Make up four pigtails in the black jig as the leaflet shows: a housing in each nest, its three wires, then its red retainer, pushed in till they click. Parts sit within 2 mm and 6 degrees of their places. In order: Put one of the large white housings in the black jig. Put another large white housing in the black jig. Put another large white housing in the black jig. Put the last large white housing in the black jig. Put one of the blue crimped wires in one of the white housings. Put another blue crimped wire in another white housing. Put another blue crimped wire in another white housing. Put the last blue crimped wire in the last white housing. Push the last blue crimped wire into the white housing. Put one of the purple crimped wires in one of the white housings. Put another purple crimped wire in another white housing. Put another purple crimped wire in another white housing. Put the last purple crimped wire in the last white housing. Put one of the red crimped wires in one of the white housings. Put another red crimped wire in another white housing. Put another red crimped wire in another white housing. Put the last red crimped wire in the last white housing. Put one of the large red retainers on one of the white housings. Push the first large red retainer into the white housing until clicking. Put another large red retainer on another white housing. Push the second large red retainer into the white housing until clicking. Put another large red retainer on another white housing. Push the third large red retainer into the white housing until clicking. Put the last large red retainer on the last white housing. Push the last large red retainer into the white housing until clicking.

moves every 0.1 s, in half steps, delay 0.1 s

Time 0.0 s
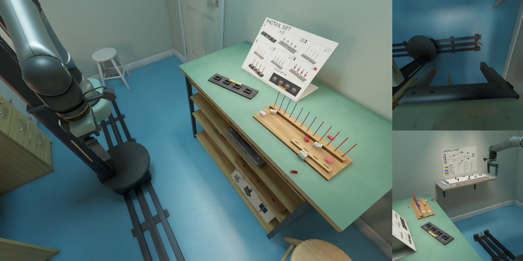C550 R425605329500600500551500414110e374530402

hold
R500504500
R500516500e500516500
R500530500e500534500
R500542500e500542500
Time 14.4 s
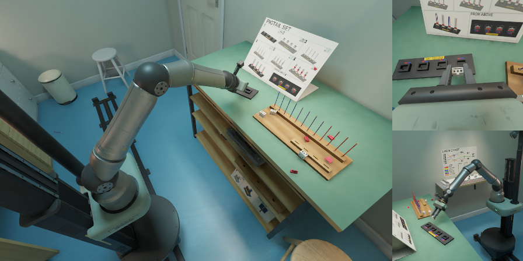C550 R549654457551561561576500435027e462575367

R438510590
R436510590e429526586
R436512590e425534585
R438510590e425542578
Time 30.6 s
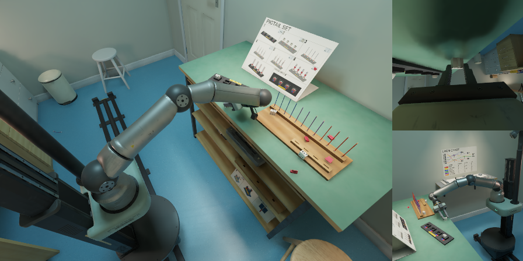C550 R530667435446561558427500431029e480604374

R511462514511510504500
R508478543520518506500
R505490556524524507500
R503494561524528505500
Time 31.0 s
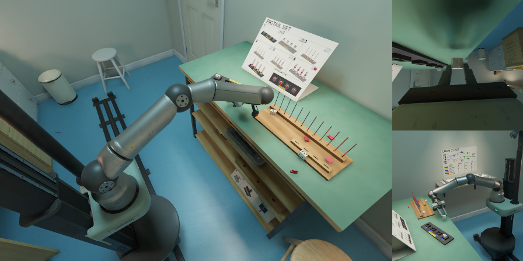C550 R533660440450553569421505439029e480602373

R504494565519530502500
R504496565514532499500e469476519
R504496563508536498500e463472525
R505496560504536499500
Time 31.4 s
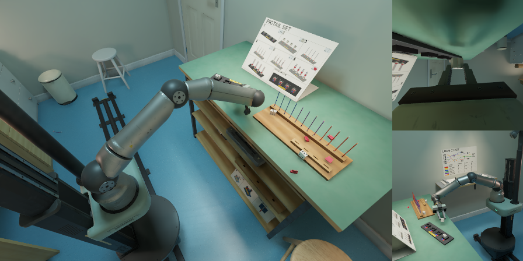C550 R534659454467542585409510460029e474597377

R505498558498536500500
R505500556494536501500
R504498554490536502500
R504498552489534505500
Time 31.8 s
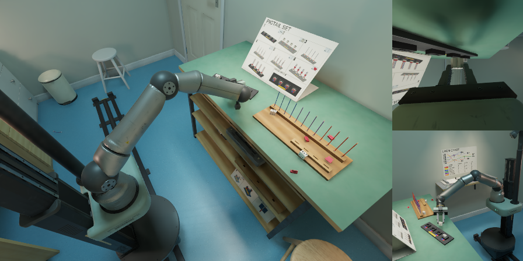C550 R535658467491544590401509485029e465592381

R503500549485532507500
R504500546483532508500
R503500542483530508500
R501500541483526508500
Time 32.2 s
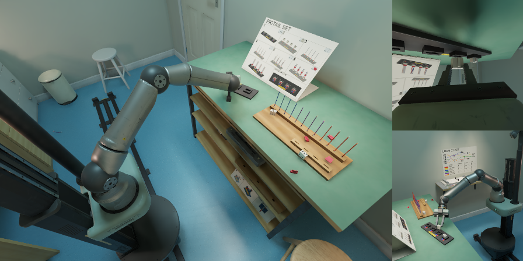C550 R536658478509553584400503509029e457591387

R502508528487520507500
R500514518493512504500
R502512508496506501500
hold
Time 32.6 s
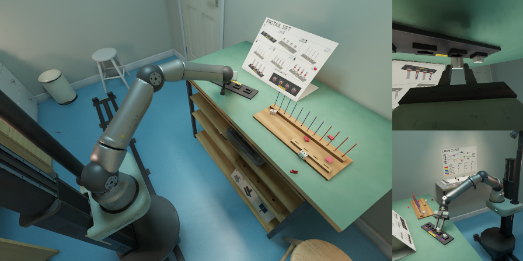C550 R536660483517561578402500522029e454594391

hold
hold
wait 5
R500502500
R500504500500500502500
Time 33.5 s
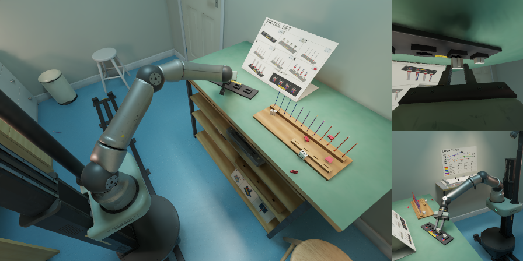C550 R536660483518561577402500522029e454594391

R500508500e497506505
R500512500
R498518500
R500520500
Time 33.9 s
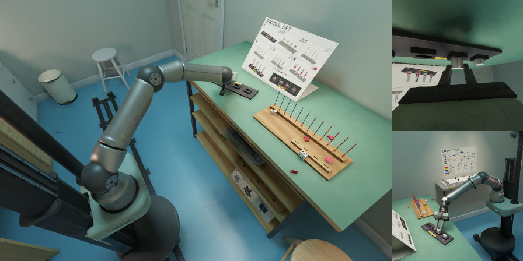C550 R536663483517561577402499522029e454595392

R500512500
hold
hold
R500502500500500500510
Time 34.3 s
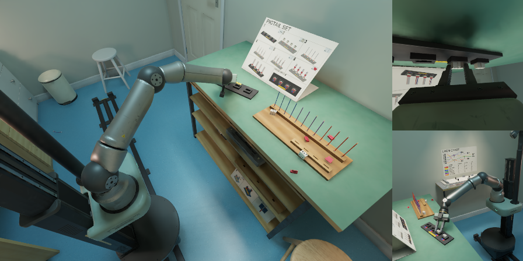C550 R536664483517561578402500522029e455596392

R500502500500500500508
hold
hold
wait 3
R502482489
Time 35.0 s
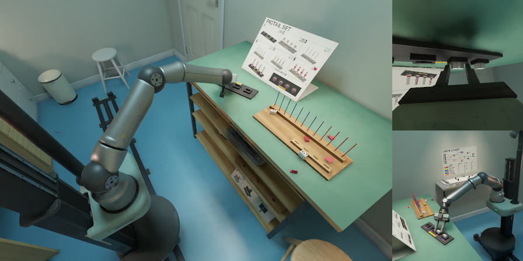C550 R536664483517561578402500522037e455596392

R504468472498502500500
R525472447494504501500
R545486428489506505500
R557496417487508507500e519496483
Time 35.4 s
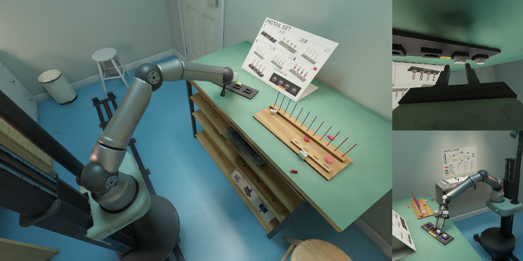C550 R540659475518563575403500524037e456590388

R557498417487508505500
R559502417487508505500
R561498415487508505500
R561500415487508505500
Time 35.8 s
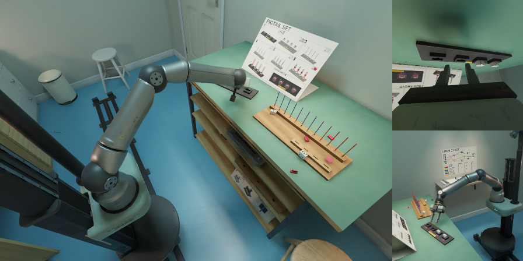C550 R553659456520571567405498530037e461591384

R559500417487510505500e529512485
R559500415487510505500e531516485
R559500417487508505500e536518480
R561500415486508503500
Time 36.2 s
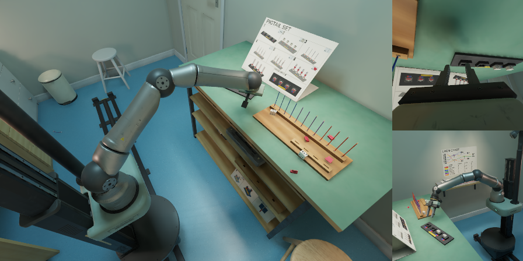C550 R566659437521578558407498537037e469594380

R559500415486510503500
R559498417486510503500
R556498422489508505500
R542500439491506504500
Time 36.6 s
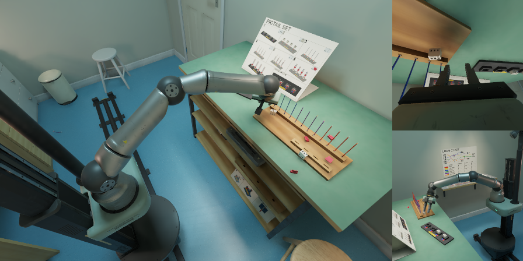C550 R579658419523584549410499544037e478598373

R529500457494506501500
R514500480
hold
hold
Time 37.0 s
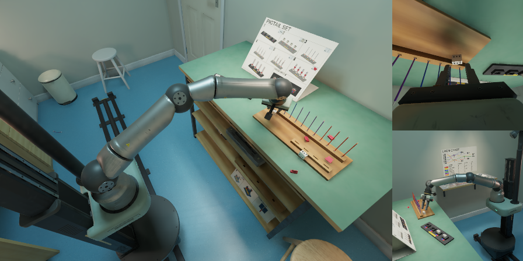C550 R584658411523586545411499546037e481600370

hold
hold
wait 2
R500500500498500500500
hold
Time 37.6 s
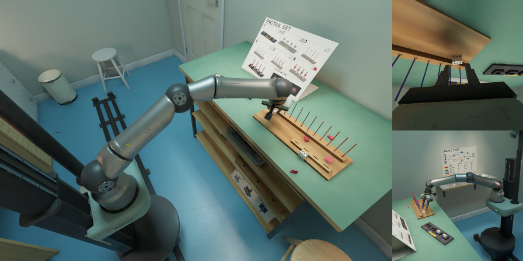C550 R584658411523587545411500547037e481600370

hold
R503516503
R504532509502500500500
R504534509
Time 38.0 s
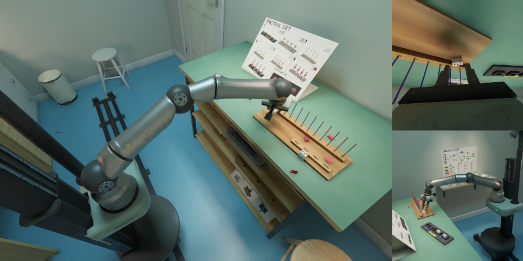C550 R584662412523586545411500546037e482602370

R503524505
R502512502
hold
R500500500
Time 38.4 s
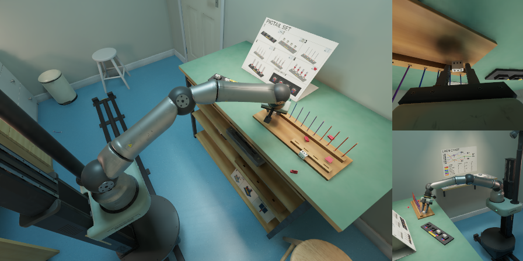C550 R585665412523586545411500546037e483604371

R500500502500500500463
Re497506507
hold
hold
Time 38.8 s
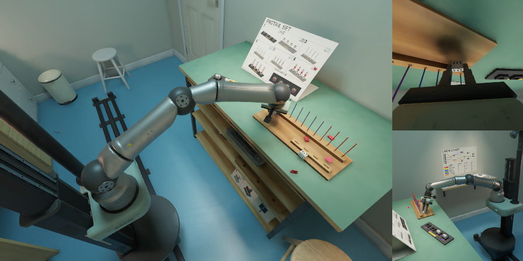C550 R585665413523586545411500546027e482605372

hold
hold
R493478489500498500500
R485460479500496500500
R469468472496484501500
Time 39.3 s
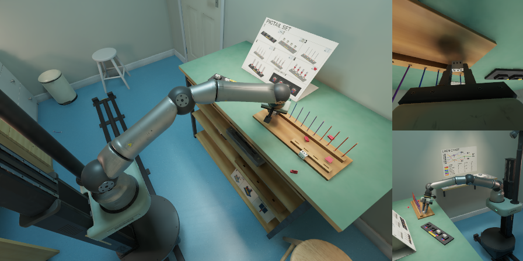C550 R584662411523586545411500546027e481601371

R455492471494470501500
R448502471492464502500
R446504471492464500500
R449506473492462502500
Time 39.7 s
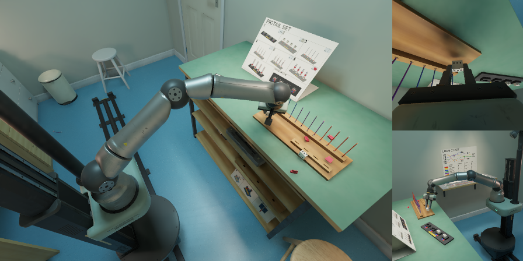C550 R574660405513588545403501525027e477593370

R451506474494462501500
R460508478497462503500
R465506483497462503500e505502495
R470506484498462502500e507506494
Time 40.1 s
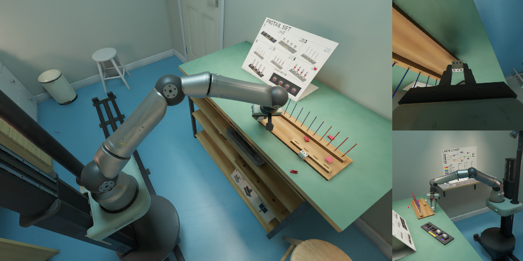C550 R564661399499590544400501496027e476590368

R470506484498462502500
R474506483498464502500
R475506489501464504500
R482508494503462503500
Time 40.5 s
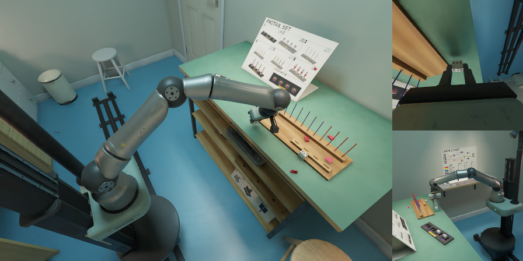C550 R558662396486590541405499468027e478591366

R488508494505462503500
R491506498507464503500
R493506497507464503500
R496508499505466505500
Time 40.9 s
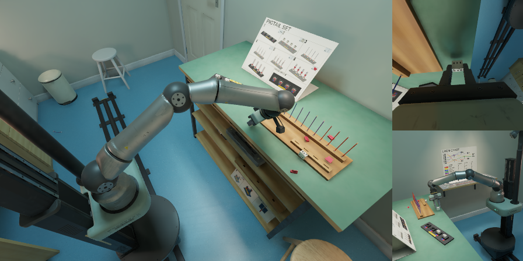C550 R555664395473588538418499443027e483597363

R496510499505470503500
R496516499504482501500
R498522500
R500516500
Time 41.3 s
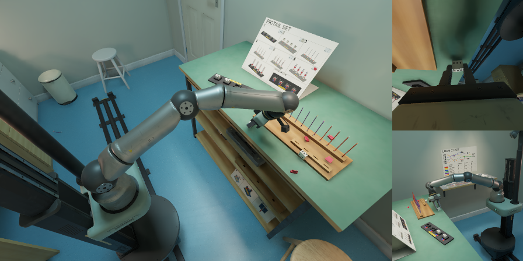C550 R554667395464586535430500429027e487602362

hold
hold
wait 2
R500502500500500500511
hold
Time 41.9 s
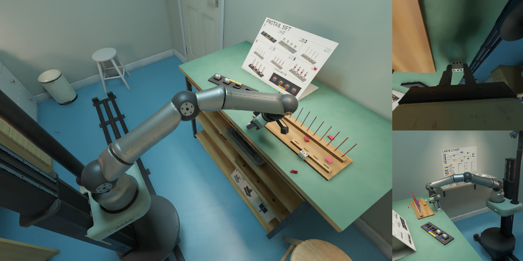C550 R554668395464586535430500429027e487602362

hold
hold
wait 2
R505476497498500498500
R508458492495500497500
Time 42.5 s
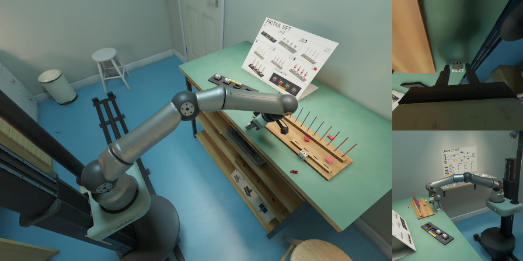C550 R554668395464587535430500429038e487601362

R505466495487500489500
R502486500479500480500e461472537
R497496503476500475500
R498498500475500473500
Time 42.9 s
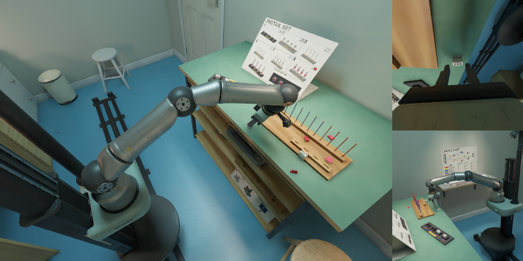C550 R555662394474593525430499429038e480595368

R498500500473500473500
R498500502473500473500
R498500502473500473500
R498498502473500473500
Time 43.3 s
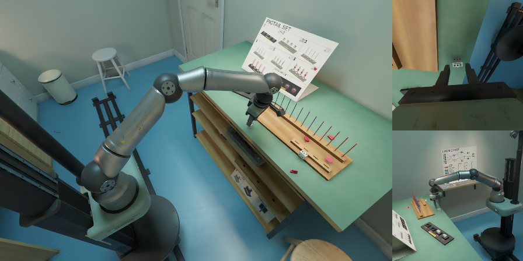C550 R555662394494600506430500429038e469590377

R498500502473500473500
R498498502473500473500
R498498502473500473500
R498500502474500475500
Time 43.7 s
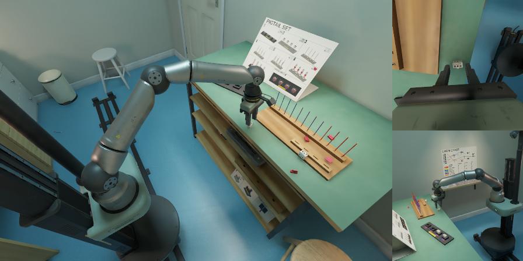C550 R555661395514598486429500429038e457590386

R496500501474500475500e449522548
R496498501476500475500
R497498503481498480500
R500498502487500487500
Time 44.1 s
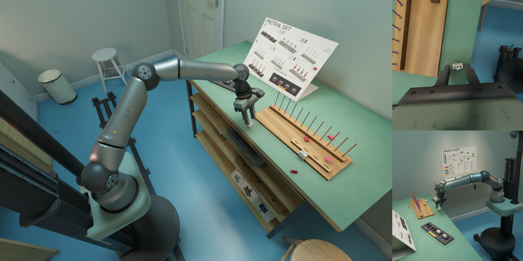C550 R554661395532590469430500429038e447594395

R500500500492500494500
hold
hold
hold
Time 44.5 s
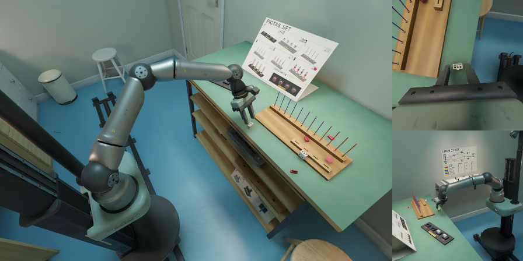C550 R554661395536587465430500429038e446595397

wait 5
R503516497
R507530494
R507532494
R503524495
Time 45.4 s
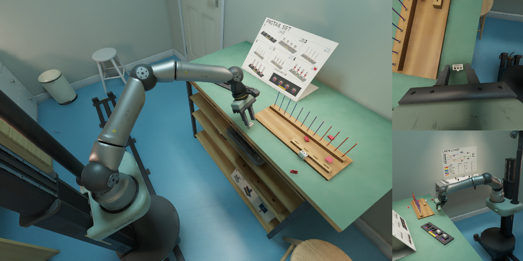C550 R555665395536587465430500429038e447597397

R502514498
hold
hold
R500500500500502500463
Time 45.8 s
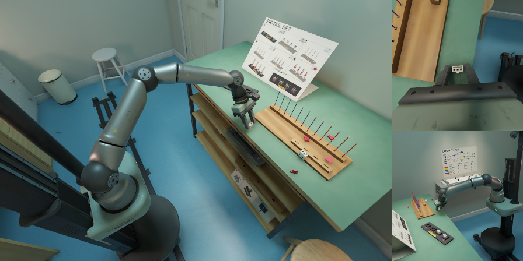C550 R555668394536587465430500429038e447598398

hold
hold
hold
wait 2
R497476505500498500500
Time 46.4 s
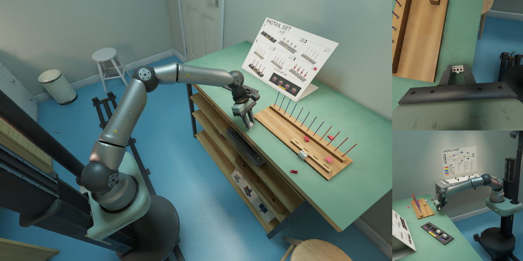C550 R555668394535587465429500429026e447598398

R493454514500496500500
R491460533501484504500
R495484550502470508500
R497494560502464510500
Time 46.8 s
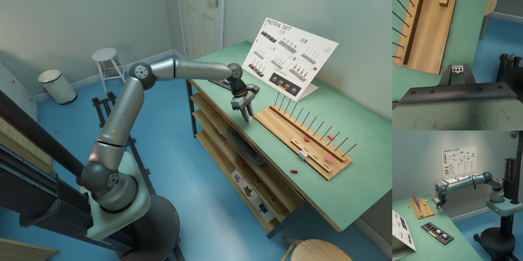C550 R554661401537588470439499421026e446594396

R495498561502462510500
R495498561502464510500
R495498561504464509500
R497500560504462507500e507496494
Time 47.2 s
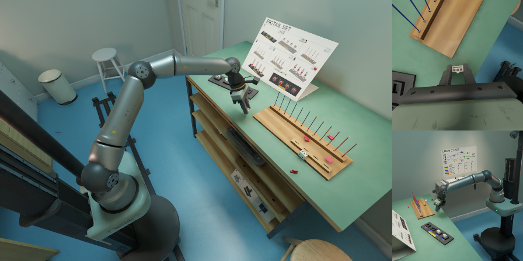C550 R553660414537591482463496407026e447591393

R497500558505462505500
R497500560505462503500
R497498558505462503500
R495500559503462503500
